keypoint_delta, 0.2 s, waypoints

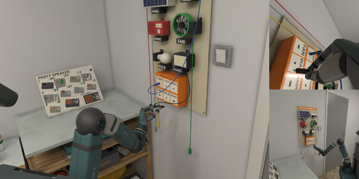R 88 489 992, 88 -34 33, -46 -48 75, 0, tips 15 39 125, 16 56 126, 7 45 63. Base. Camera 1454, -3 36 93, 100 7 0

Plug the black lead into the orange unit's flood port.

R496478525488461483486460481t502513496i502488496m500500500 B500500500
